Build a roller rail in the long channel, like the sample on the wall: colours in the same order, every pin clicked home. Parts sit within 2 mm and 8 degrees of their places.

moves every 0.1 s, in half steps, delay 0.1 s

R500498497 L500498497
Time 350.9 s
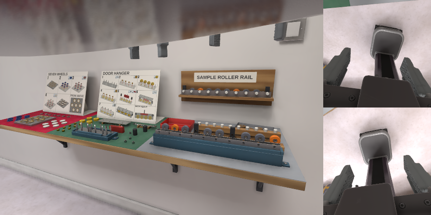C513 R536492333500600500578500437094e525379293 L490496378500600499578500437094e466380348

R500504497 L500504497
R498518499e500520503 L498518499e502518501
R498536499e500536500 L498534499e500536500
R498544499e498544499 L498542499e498544499
R500538497e500542497 L500540497e498542499
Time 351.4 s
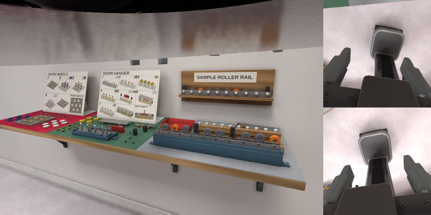C513 R536498333500600500578500437094e525383294 L490501378499600499578500437094e466384348

R498528496e499532494 L500528497e498534496
R498512496
hold
hold
L498502499
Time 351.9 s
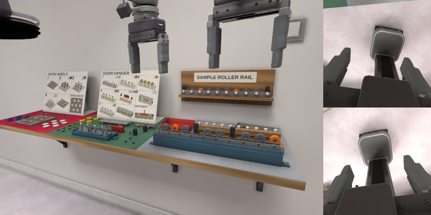C513 R535502333500600500578500437094e525389293 L490506378500600499578500437094e466391347

hold
B501501501
B505507506
B512517515
B520529525
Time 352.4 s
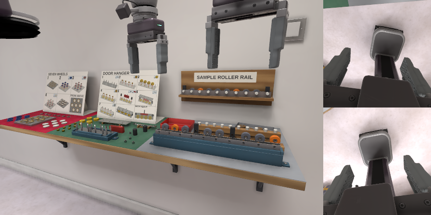C513 R535502335500600500579500438094e524389295 L489506380499600500578500438094e465391349

B526539533
B531547540
B534550543
B535551544
B533549543
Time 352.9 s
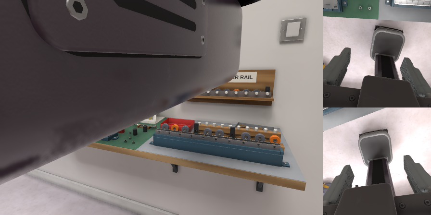C513 R517503371500600500586500450094e514389325 L465507409500600499586500449094e448391372

B530545539
B525537532
B518526523
B509514512
hold
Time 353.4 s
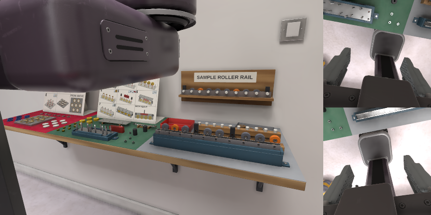C513 R498503398500600500592499460094e499389355 L443507430500600499591499459094e428391393

hold
hold
hold
hold
hold
